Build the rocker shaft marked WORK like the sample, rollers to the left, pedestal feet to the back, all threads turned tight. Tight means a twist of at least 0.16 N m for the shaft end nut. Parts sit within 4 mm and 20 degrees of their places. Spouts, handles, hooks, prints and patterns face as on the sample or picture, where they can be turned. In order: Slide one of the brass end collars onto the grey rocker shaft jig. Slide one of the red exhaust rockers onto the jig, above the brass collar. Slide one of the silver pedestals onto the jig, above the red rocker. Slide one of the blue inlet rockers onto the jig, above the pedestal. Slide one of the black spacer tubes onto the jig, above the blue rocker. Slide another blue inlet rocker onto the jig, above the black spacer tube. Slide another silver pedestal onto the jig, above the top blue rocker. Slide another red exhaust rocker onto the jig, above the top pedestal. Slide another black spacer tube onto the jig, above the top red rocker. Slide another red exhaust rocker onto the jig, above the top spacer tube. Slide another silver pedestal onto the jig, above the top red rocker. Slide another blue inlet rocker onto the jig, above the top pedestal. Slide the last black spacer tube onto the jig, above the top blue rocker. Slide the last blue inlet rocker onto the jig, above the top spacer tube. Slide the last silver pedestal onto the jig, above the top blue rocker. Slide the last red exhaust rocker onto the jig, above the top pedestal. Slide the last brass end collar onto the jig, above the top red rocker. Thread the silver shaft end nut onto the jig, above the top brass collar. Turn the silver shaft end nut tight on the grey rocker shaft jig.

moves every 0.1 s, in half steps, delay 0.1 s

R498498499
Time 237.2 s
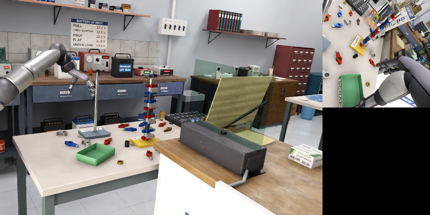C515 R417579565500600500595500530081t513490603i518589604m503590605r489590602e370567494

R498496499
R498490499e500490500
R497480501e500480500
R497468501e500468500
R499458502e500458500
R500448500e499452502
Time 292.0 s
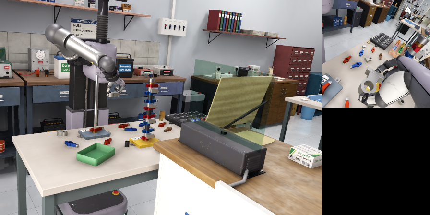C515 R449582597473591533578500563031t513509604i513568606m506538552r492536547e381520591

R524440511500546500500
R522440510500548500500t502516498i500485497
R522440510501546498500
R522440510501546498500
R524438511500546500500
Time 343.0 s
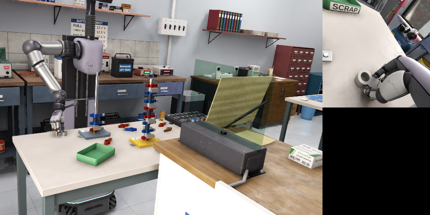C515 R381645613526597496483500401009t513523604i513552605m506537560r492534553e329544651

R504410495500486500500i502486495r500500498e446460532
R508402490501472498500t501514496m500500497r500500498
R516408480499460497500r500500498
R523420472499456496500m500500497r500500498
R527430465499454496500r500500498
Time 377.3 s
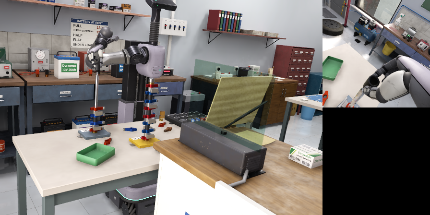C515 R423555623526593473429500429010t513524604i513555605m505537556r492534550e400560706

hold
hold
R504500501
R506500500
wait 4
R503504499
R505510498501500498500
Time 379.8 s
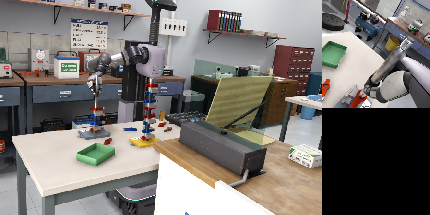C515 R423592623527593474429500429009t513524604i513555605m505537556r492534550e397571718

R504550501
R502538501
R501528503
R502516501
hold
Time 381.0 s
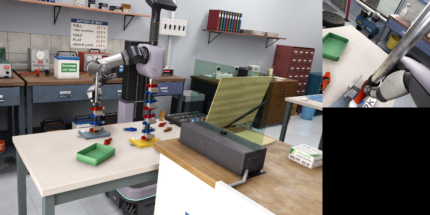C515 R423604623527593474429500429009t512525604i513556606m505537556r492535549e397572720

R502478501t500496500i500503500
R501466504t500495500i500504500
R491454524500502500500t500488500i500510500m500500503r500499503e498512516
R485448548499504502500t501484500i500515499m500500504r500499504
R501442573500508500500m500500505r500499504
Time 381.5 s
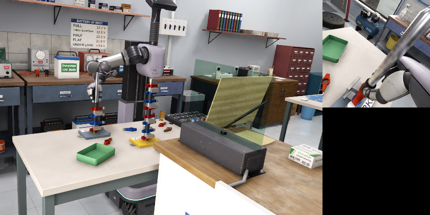C515 R423600624527593474429500429018t512519605i513562606m505537556r492535550e396572721

R533438584500512500500r500499504
R574444578500514500500i500502500m500500502
R605456557500516500500m500500501
R623482523502516501500m500500501
R626510492502516501500
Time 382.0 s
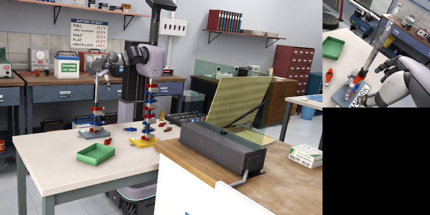C515 R431588639525592471424500436037t513505605i513574605m505537561r492534555e396574724

R610544461500516500500
R586568439498518499500
R557588425496518499500
R535598419495518496500
R515604416493516495500
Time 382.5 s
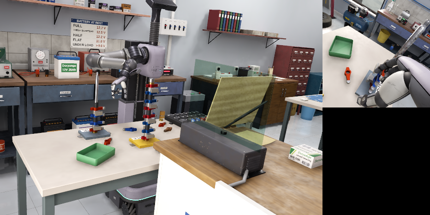C515 R453597631521592468416500446038t513505605i513574605m505537562r492534555e402557702

R502606418495516496500
R488606421497512497500
R480604425496508499500
R472594435
R470582447498502499500
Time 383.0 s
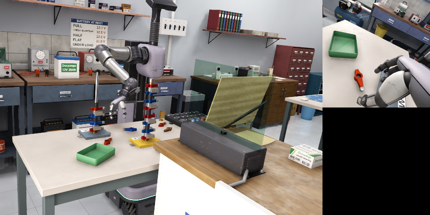C515 R453620613518591463411500455038t513505605i513574605m505537562r492534555e418544685

R472566458
R475552468
R483532481
hold
hold
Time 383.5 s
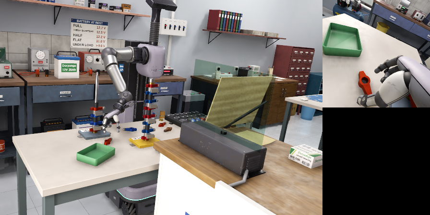C515 R447634603518591462410500456038t513505605i513574605m505537562r492534555e428547678

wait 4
R499498502
hold
hold
R493508489t500504500i500495500
R487520476
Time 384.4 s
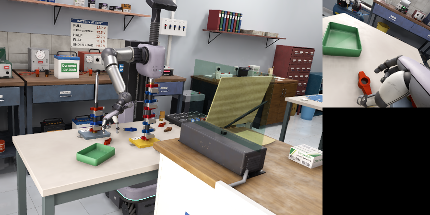C515 R447635603518591462410500456038t513505605i513573605m505537562r492534555e428547678

R486530474500498500500t500504500
R488534479t500504500i500495500
R493532489i500495500
R497528497t500504500i500495500
R500524500t500504500i500495500
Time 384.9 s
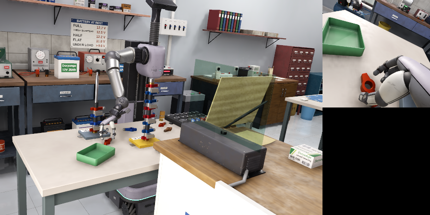C515 R444642599519591462411500455028t513511605i513565605m505537562r492534555e433551676

R499520502t500504500i500495500
R500512500t499504500i499495500
R499506502t499504500i499495500
Rt500504500i500495500
Rt500505500i500494500
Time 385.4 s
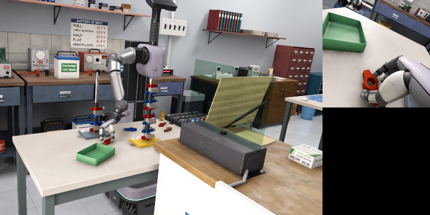C515 R444645598519591462411500455019t513516605i512559606m505537562r492534555e436553675

Rt500505500i501494500
Rt500502500i500499500
Rt500505499i501494498
R501494503t501511497i502489496m500500498r500500498
R501468503t501515496i502484495m500500497
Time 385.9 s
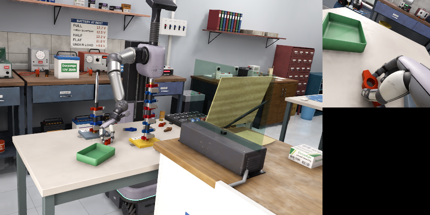C515 R444645598519591462411500455015t513518605i513556606m505537562r492534555e436553675

R500438500i502486496r500500497
R499404497500504500500m500500497
R499386496500508500500i502486496m500500497r500500498
R497374490502514501500r500500498
R495372485502518501500
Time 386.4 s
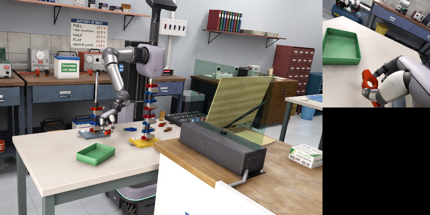C515 R444629598518591462409500458014t513519604i513555605m505537558r492534552e430546678

R493370485502520501500m500500497r500500498
R492372487502520501500
R491370490502520501500r500500498
R490370499502520501500m500501498r500501498
R489370507502520501500e487474512
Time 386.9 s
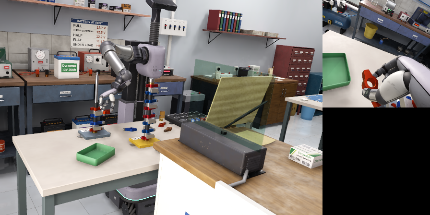C515 R441602594512591461404500472014t513519604i513555605m505537554r492534549e425537681

R488372517502520501500
R485372524502520501500
R482374532502520501500t502514497r499501499
R478376537502520501500
R471382540504520501500
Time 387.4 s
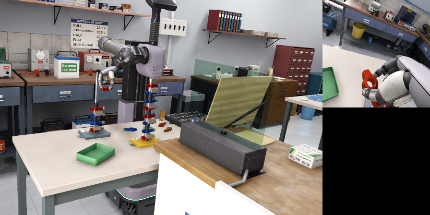C515 R438574598506592461401500486014t513519604i513555605m505538553r492535548e422531684

R456392539504518501500
R444406537504518501500
R433434533502514501500
R429464526
R434492519
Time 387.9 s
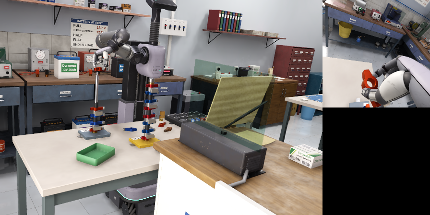C515 R427554606501593463400500499015t513519604i513555605m505538553r491536547e417528689

R447508513
R468510507
hold
hold
hold
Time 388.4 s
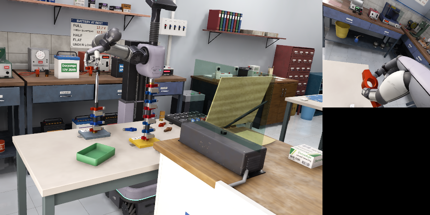C515 R417555608501593463400500499015t513519604i513555605m505538553r491536547e412534692

B499501500
R501500503 B494508500
B486519500
B479529500
R505488515 B477531500
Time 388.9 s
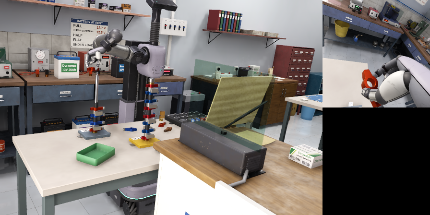C515 R419556613500593463400500499015t513519604i513555605m505538553r491536547e413534696

B483524500
B492510500
hold
hold
hold
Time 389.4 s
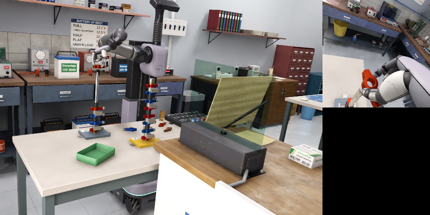C515 R422556623500593463400500499015t513519604i513555605m505538553r491536547e417534708

hold
hold
hold
hold
hold
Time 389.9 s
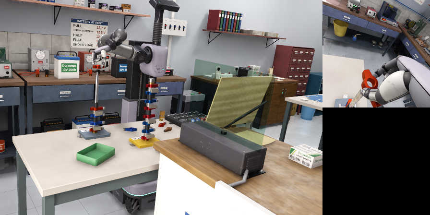C515 R422555623500593462400500499015t513519604i513555605m505538553r491536547e416534707

hold
hold
hold
R501500503
R502512501
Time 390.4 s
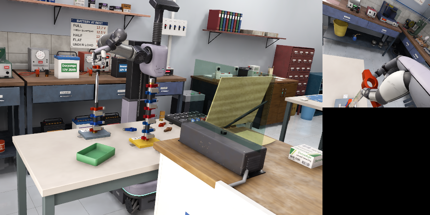C515 R422555623500593463400500499015t513519604i513555605m505538553r491536547e416534707

R502524501
R501532503
R501532503
R501530503
R501528503
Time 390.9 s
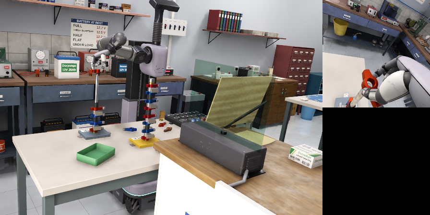C515 R422561623500593463400500499015t513519604i513555605m505538553r491536547e416536708

R501532503500504500500
R504538501500508500500
R504554501500512500500e505512493
R504570501500516500500
R503592503500520500500
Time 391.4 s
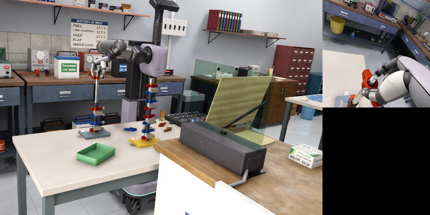C515 R423570623498593463400500504014t513519604i513555605m505538553r491536547e415538707

R503606503500524500500
R503604503500524500500
R501592503500522500500t500514496r500501500
R501570503500516500500
R501554503500512500500
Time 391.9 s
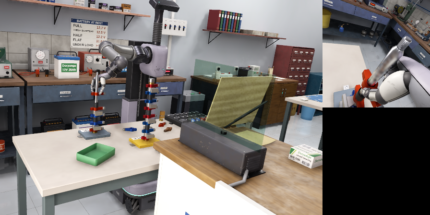C515 R423592623492593464402500521014t513519604i513555605m505538553r491536547e419539704

R501540503
R501528503
R501516503
hold
hold
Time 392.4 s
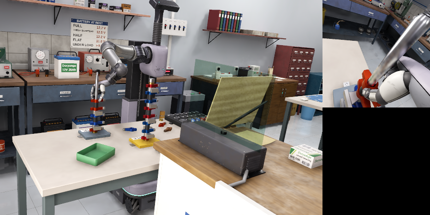C515 R422599623491593464403500525014t512519604i513555605m505538553r491536547e423539701

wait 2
Rt501511498i502489497
R501498503t500504499i500496499
R501494503t500499500i500501500
R502490501t500498500i500502500
R502478501t500497500i500503500
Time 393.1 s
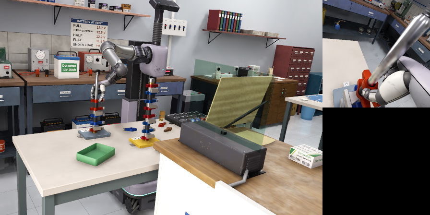C515 R422599623491593464403500524017t513518604i513556606m505538553r491536547e422539701

R504466506t500496500i500504500
R516462527t500489500i500513500m500499504r500499503
R531470549500496500500t500492500m500499506r500499504
R559490566502490501500t500495500m500499506r500499504
R582510572503482499500m500500505r500499504
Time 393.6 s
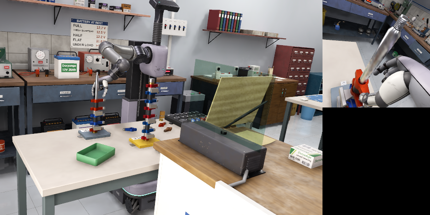C515 R426593628491593464403500523031t512509604i513568606m505537557r491535550e419540704

R601528568504478499500m500500504r500499504
R610538561506476500500
R615544554506476500500r501499503
R617548548507476498500
R617550542507476498500
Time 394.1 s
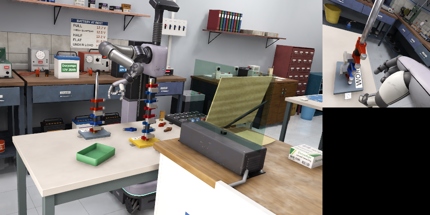C515 R448600641497594466400499507032t512509604i513570606m505537562r492534555e419540704

R618550538507476498500
R619548534506476500500
R622548533506476500500
R621546529506476500500
R616544527504476499500
